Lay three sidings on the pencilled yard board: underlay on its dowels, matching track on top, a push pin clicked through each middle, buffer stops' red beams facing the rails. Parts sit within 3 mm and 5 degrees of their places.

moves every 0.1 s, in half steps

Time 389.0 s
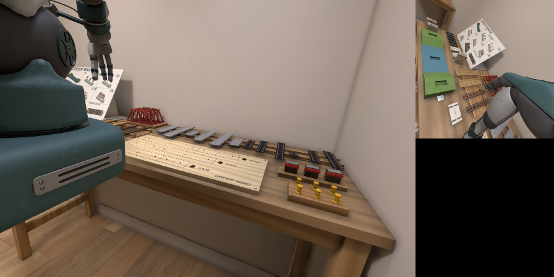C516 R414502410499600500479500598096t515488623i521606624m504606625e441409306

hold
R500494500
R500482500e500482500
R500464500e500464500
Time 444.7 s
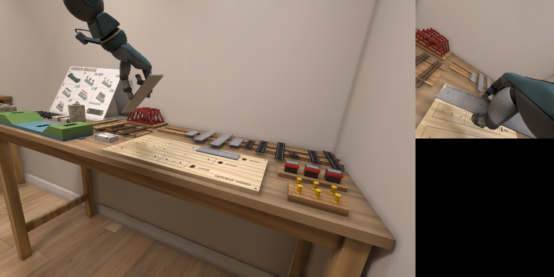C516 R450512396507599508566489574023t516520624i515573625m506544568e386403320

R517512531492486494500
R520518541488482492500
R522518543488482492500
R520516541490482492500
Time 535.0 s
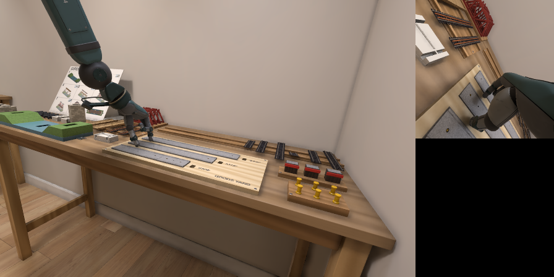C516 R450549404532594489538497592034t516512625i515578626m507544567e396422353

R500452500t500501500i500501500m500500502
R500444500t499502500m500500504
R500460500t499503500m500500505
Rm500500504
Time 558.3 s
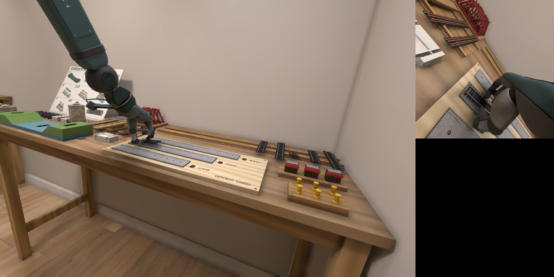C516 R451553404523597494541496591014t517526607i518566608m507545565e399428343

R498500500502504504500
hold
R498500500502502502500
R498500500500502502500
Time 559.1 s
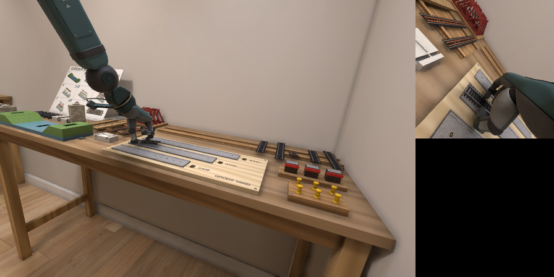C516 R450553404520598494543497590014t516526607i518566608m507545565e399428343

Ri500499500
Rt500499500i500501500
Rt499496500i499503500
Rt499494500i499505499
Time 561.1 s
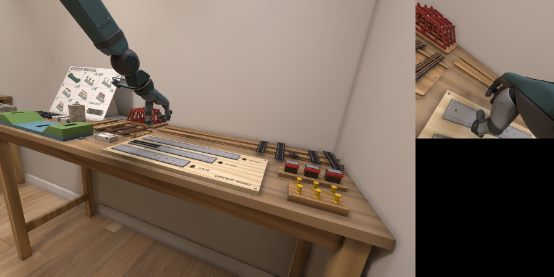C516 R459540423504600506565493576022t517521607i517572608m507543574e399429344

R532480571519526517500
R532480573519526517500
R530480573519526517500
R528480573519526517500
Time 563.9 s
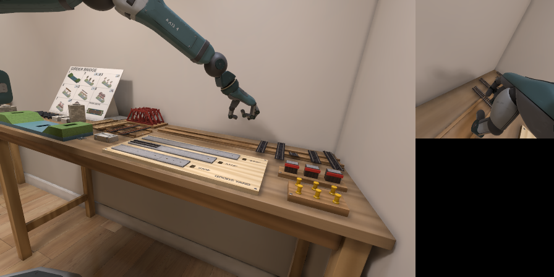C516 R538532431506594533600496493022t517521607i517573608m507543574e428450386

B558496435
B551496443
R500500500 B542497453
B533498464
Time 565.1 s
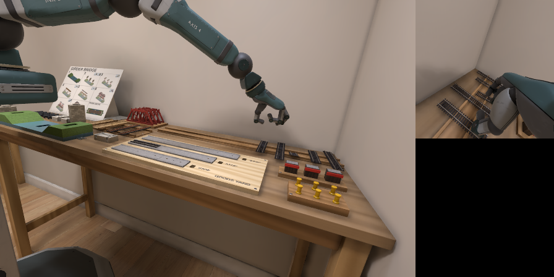C516 R558532418512594531596497473022t517521607i517573608m507543574e442450395

hold
hold
hold
R492522500507508501500 B500500500
R484544502514516500500
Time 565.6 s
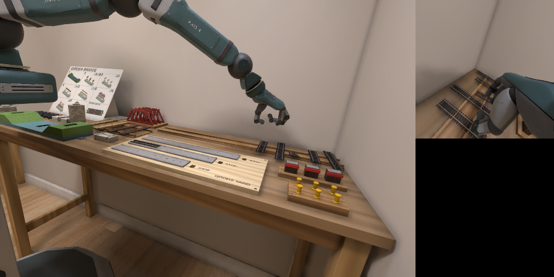C516 R557533417512594533596497472022t517521607i517573608m507543574e442450395

R484548502516516501500
R489534500510512501500
R493518499506506500500
hold
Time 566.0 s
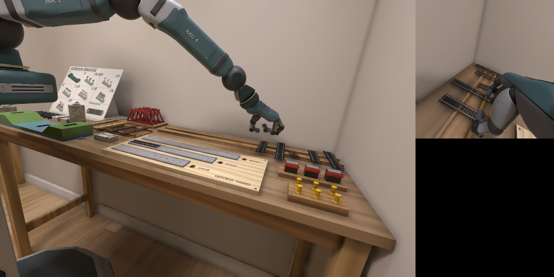C516 R555541418515591539593500463022t517521607i517573608m507543574e443451395

hold
hold
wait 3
R506516517503500500500
R511534532507502498500
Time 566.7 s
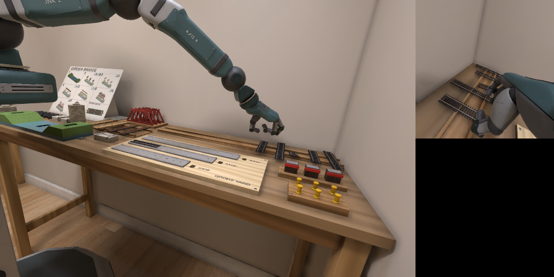C516 R555541419516590540593500463022t517521607i517573608m507543574e443452395

R514546541508502497500
R512544536507502496500
R506538525
R503532514
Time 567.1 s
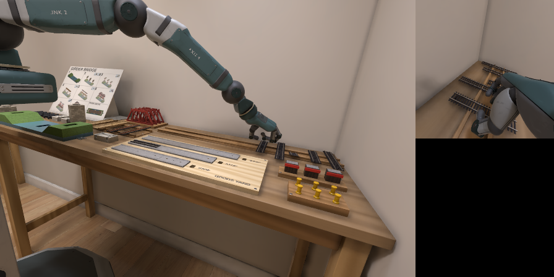C516 R558550426518588544593500462022t517521607i517573608m507543574e445462398

R500526506501500499500
R500520503
R500512500
R500508500
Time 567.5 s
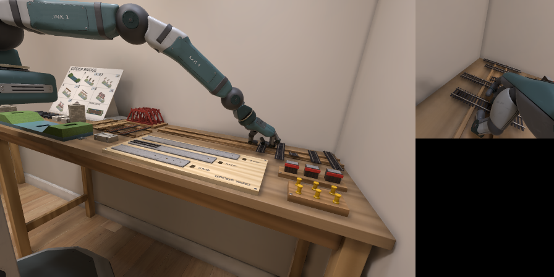C516 R558555427518588544593500462022t517521607i517573608m507543574e445466399

hold
R500502500
Rt501505500i501495500
hold
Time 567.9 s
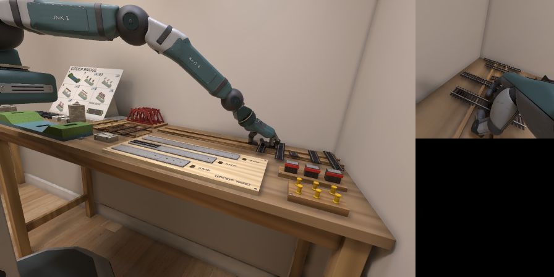C516 R558555427518588544592500462021t517522607i517573608m507543574e445466399

Ri500495500
Ri500495500
Ri500495500
Rt500501500i501495500
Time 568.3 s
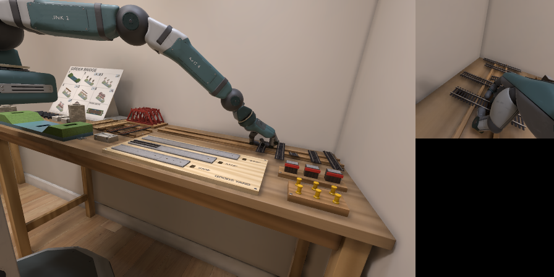C516 R558555427518588544592500462014t518526607i517566608m507543574e445466399

Rt499498499i500499499
Rt499501498i500498498m500500499
Rt500503498i500498498m500500497
Ri500497499
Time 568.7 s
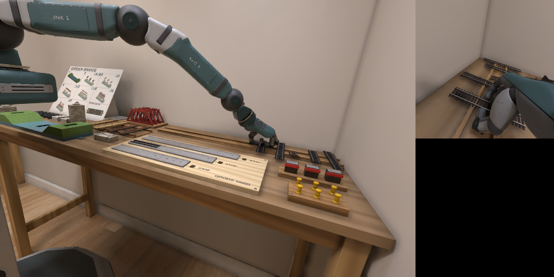C516 R558555427518588544592500462014t517525606i517565607m507543573e445466399

Rm500500497
Rt500502499m500500497
Rm500500497
R500496500m500500497
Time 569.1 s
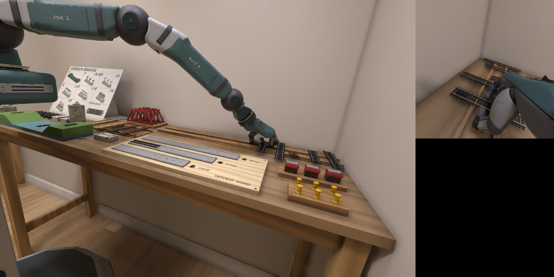C516 R558555427518588544592500462013t518526606i517566608m507543569e445466399

R500486500
R499472499m500500497
R492452500497496500500
R483438503493492502500
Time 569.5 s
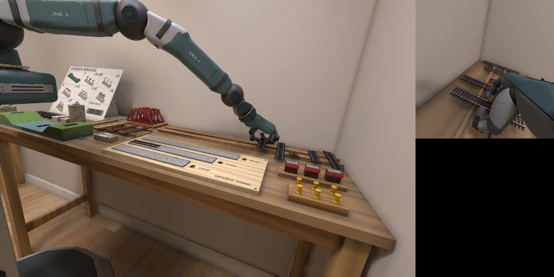C516 R557550427518588544593499463013t518526607i517566608m507543566e445461399

R466442506486484500500
R451454508480478498500
R442464508477474498500
R441468510477474498500
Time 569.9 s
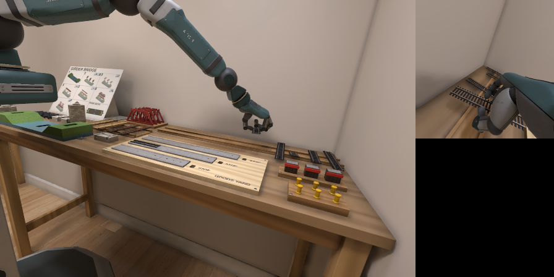C516 R548540428514593535597494476013t518526607i517566608m507543565e440446399

R441472510477472498500
R441472510477472498500
R442474508477472498500
R442472508477472498500
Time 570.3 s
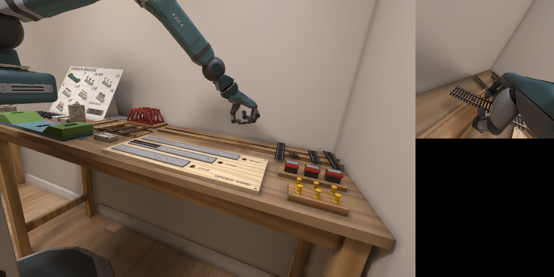C516 R536534429511597521599490497013t518526607i517566608m507543565e434433400

R442474506477472498500
R442472506479472496500
R442474506479472496500
R441474507479472496500
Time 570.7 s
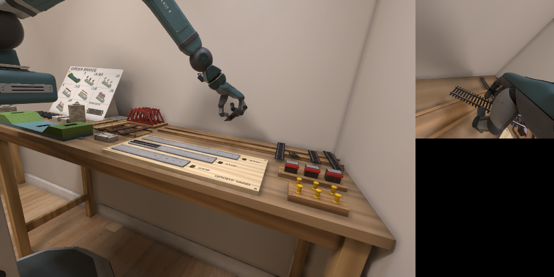C516 R524529429511599507597488519013t518526607i517566608m507543565e426423400

R442474506479474496500
R442474503479474496500
R442474503479472496500
R444474504479472496500
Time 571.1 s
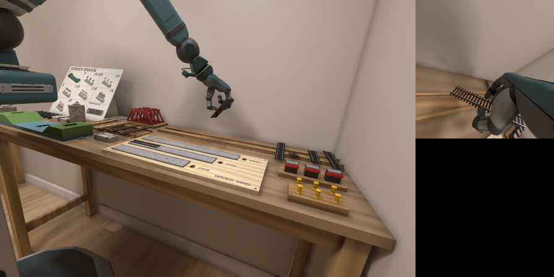C516 R512524429515599494591489539013t518526607i517566608m507543565e418414400

R452478501482476499500
R463484501487482499500
R479492502493490499500
hold
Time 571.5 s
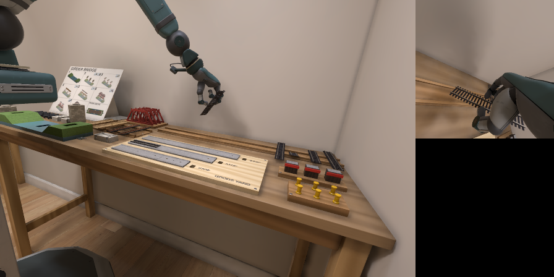C516 R504520429518597487585491552013t518526607i517566608m507543565e412409399

hold
hold
B498500502
B491500506
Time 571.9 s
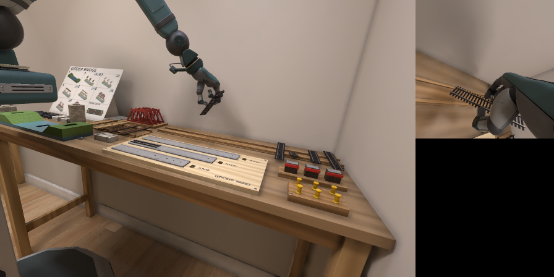C516 R504520429518597486585492552013t518526607i517566608m507543565e412409399

B480500513
B469500519
B460499525
B451499531
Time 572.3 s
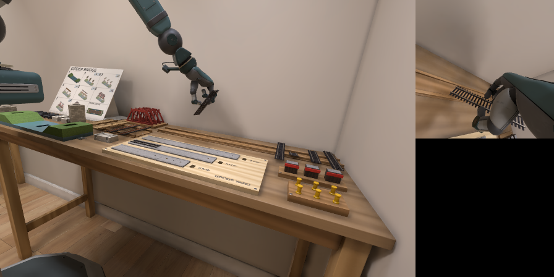C516 R497520426518597487582492556013t518526607i517566608m507543565e407409392

R499500501 B443498536
B437498539
B433497543
B430497545
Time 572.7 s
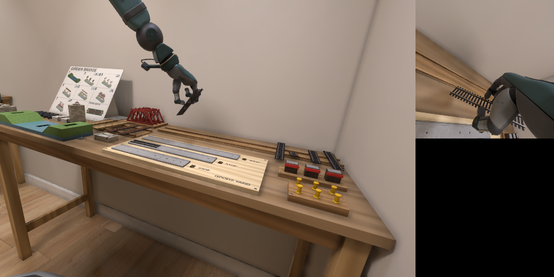C516 R482520418520597490575492565013t518526607i517566608m507543565e396409373

B429497546
B429497545
B431497544
B434497542
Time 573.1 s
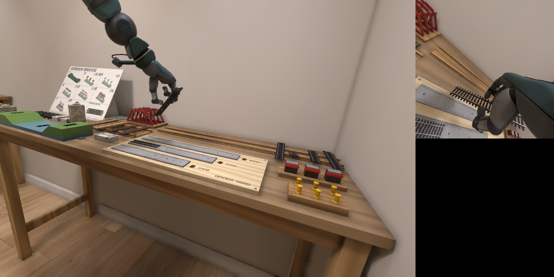C516 R466520406521597492566492575013t518526607i517566608m507543565e387409350

B440498538
B447498534
B455499529
B463499524
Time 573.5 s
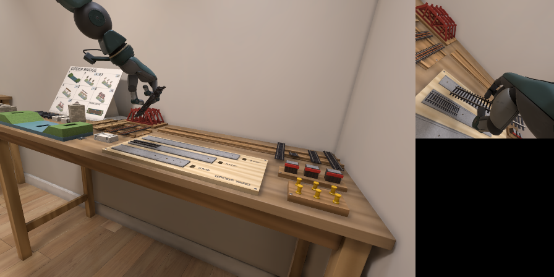C516 R455520395522597495558492581013t518526607i517566608m507543565e382409332

B473499517
R503500501 B484499511
hold
R501502502i501495498m500501500
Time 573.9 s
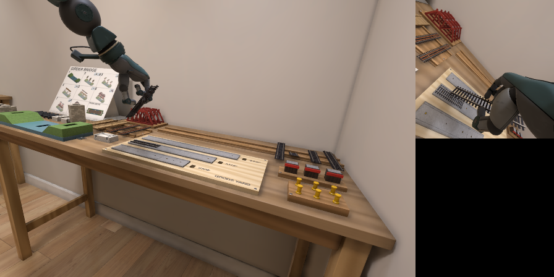C516 R452520391522597495556492583013t518526607i517566608m507543565e381409325

hold
hold
hold
hold
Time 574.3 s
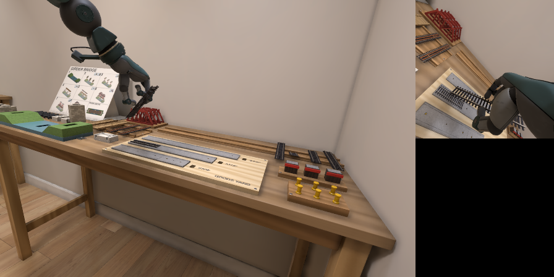C516 R452520391522597495555492583014t518526607i517566608m507544565e381409325

hold
hold
R487512494497494497500 B500500500
R474526489493486492500
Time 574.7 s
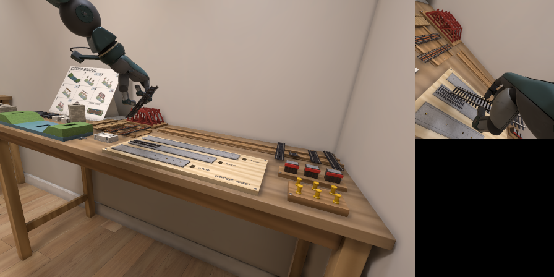C516 R451521391523597495554492584014t518526607i517566608m507544565e381409326

R467532483490482491500
R467532483488482492500
R471528486491484493500
R477522490493488494500
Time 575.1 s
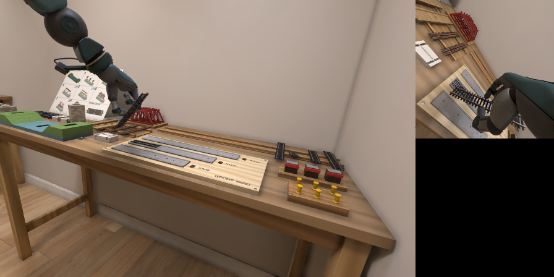C516 R445527388530595491543495590014t518526607i517566608m507544565e380409326

R487512494
hold
hold
R500500500
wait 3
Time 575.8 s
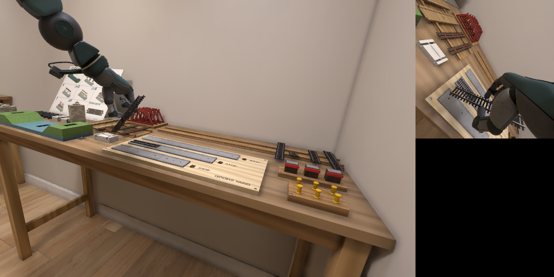C516 R443529387531595490541496591014t518526607i517566608m507544565e380409327

R504524505499498498500
R508546510499496496500
R514558508499496496500
R515556500499498496500
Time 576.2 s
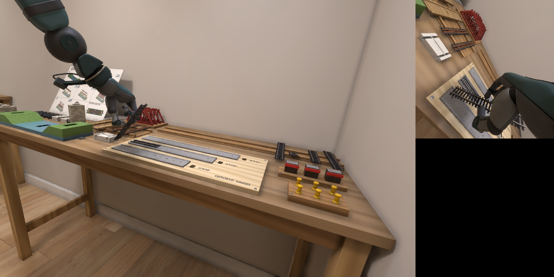C516 R445537388533594490539496592014t518526607i517566608m507544565e384414331

R520552492498498494500
R526548490498498494500
R524546491499500496500
R516544492499500496500
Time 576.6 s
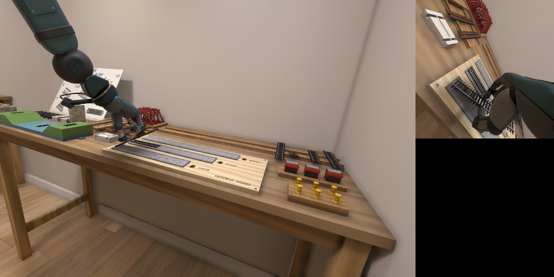C516 R450547386536593489538496592014t518526607i517566608m507544565e390422334

R509534494
R506524498
R504516499
R502512499
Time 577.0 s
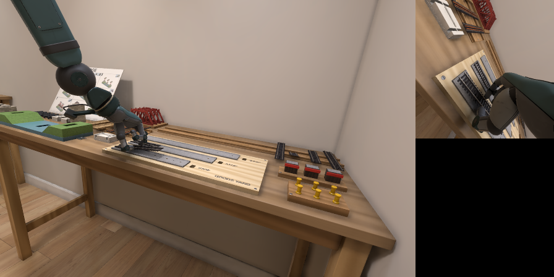C516 R451552386537592489538496592014t518526606i518566608m507544565e393426336

R501504497
R501498497
hold
hold
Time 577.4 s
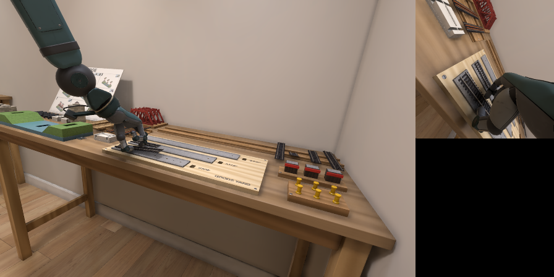C516 R451553386537592488538496592014t518526606i517566608m507544565e393426336

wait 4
Rt499501500
hold
hold
R500500500
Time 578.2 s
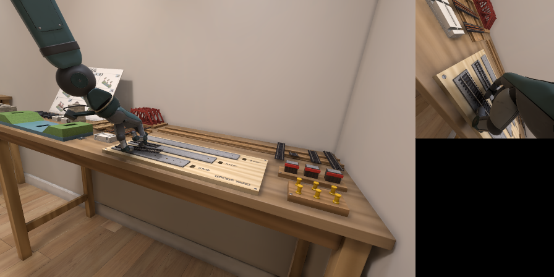C516 R451553386537592488538496592014t518526607i517566608m507544565e393426336

R498500501
R498500501501502502500
R498500501
R498502501
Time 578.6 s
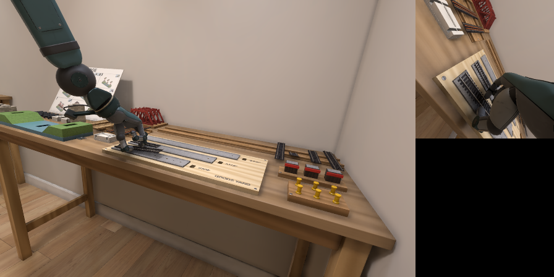C516 R451553386536593489539496592014t518526607i517566608m507544565e393426336

R498504501
R500504500
Rt499501499i501496498
Rt499500500i500499500
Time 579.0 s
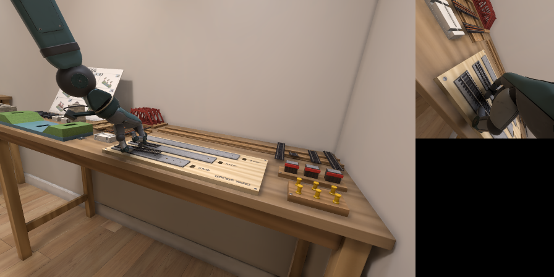C516 R451553386536593489539496592014t518526607i518566608m507544565e393426336

Rt500499500i500501500
Rt500497500i500503500
Rt499494500i499506500
Rt499495500i499506500m500499504
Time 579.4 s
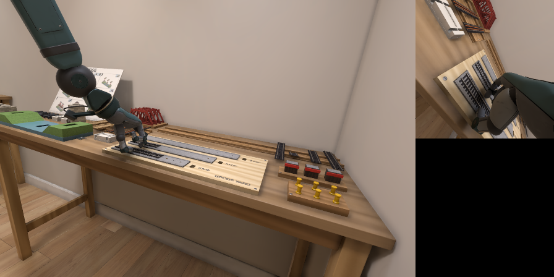C516 R451553386536593489539496592018t518523607i517568608m507544565e393426336

Rm500500506
Rm500500506
Rt500501500m500500505
hold
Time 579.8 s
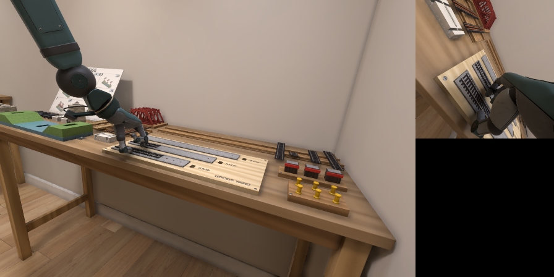C516 R451553386536593489539496592023t517520607i517572608m507544572e393426336

hold
R499498498499500503500
R501498497497500503500t500505500i500495500
hold
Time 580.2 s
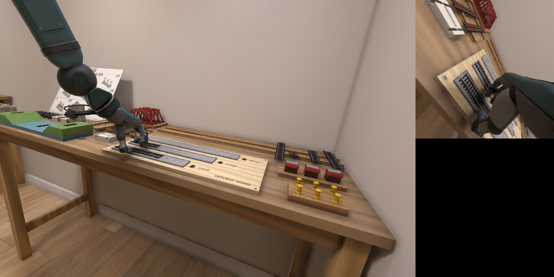C516 R451553385535593487539498592019t517523607i517570608m507543574e393426336

Ri500495500
Ri500495500
Rt500502500i500496500
hold
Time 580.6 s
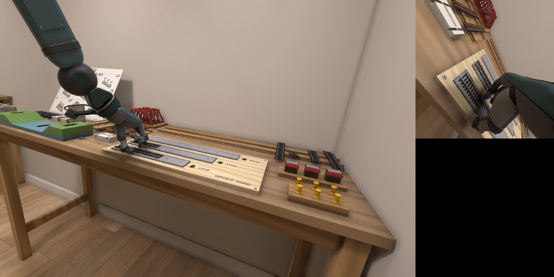C516 R451553385534593487539498592012t517527607i517564608m507543574e393426336

Rt500503499
Rt500500499i500498499
Rt501502498i501497498m500500498
R500502500t500499500i500499500m500500501
R500506500t500502499i500498499m500500499
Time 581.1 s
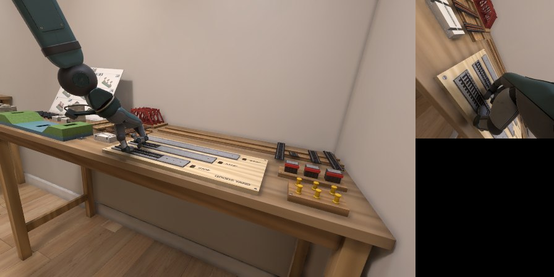C516 R451553385534593487539498592009t517529606i518562607m507543573e393426336

R500506500t500501501i499502501m499500502
hold
Rt500504501i500496501
Rt500504501i500496501
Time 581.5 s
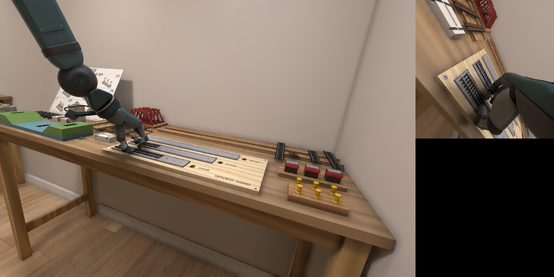C516 R451554386535593487539498592006t517531606i518562608m506543574e394426336

Rt500504500
Rt501500500i500499500
Rt501502498i501498498m500500499
Ri501497498m500500497
Rt501503499i501496499
Ri500496499m500500497
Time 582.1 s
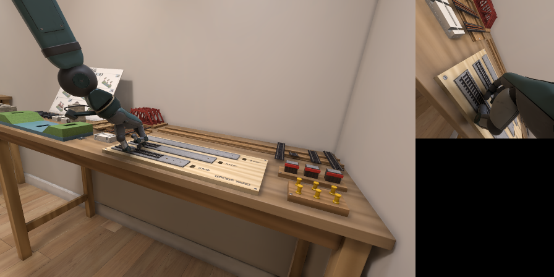C516 R451554386535593487539498592005t518532606i518561608m506543571e394426336

Rm500500497
hold
Rm501500497
R499504498
R497504499m500500497
R496504500
hold
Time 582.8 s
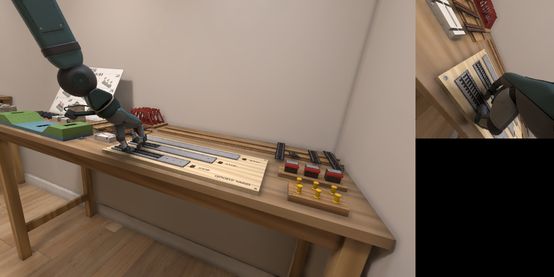C516 R451554386534593488539498592005t517532607i518561608m506543566e393426336

R498504501
hold
Rt500502499i500497499m500501499
Rt500501500i500499500m500501500
Rt500499500i500501500m500500501
Rt500497500i500503500m500499501
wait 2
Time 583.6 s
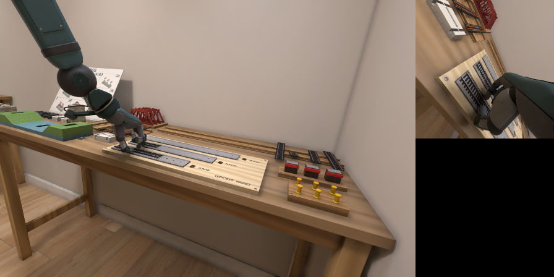C516 R450554386534593488539498592008t517530606i518562607m506543566e393426337

Rt500493501i499507501
R500498500t499488501i498513500m500500504
R500494500t499487501i498514500m500500506
Rt499492500i499508500m500500506
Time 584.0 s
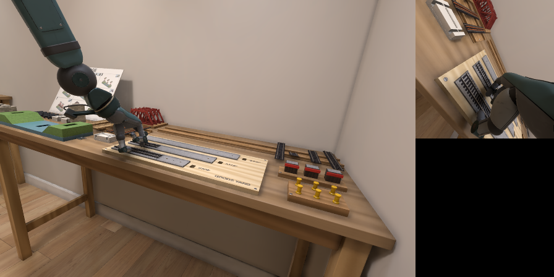C516 R450553386534593488539498592026t516518607i516575607m506543571e393426336

Rt500500499i500501500
Rt500504499i500497500m500501502
hold
Ri500498500
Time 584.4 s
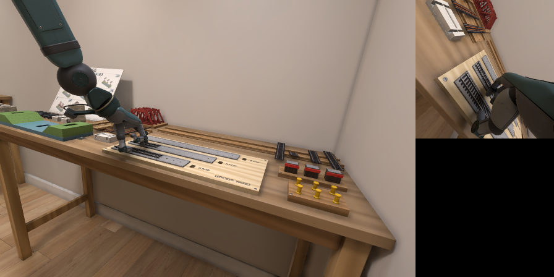C516 R450553386534593488539498592022t516521606i517573607m506544574e393426336

Rm500500501
R500498500
R500486500
R503472501501502502500
R510458509503506503500
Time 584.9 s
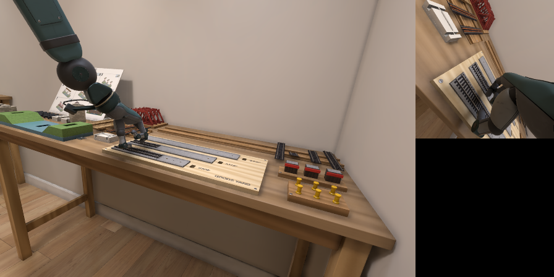C516 R451549386534593488540498592022t516521606i517573607m506544574e392424335

R521454520507512506500
R535460534513518510500
R545472543517524515500
R548482546517526517500
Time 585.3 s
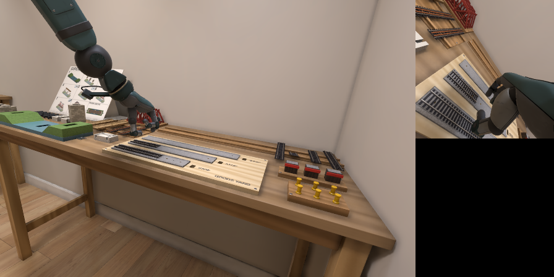C516 R458542393524597492552494585022t516521606i517573607m506544574e392423334

R549484548519528516500
R547484548518528514500
R547484548518526514500
R547486548518526514500
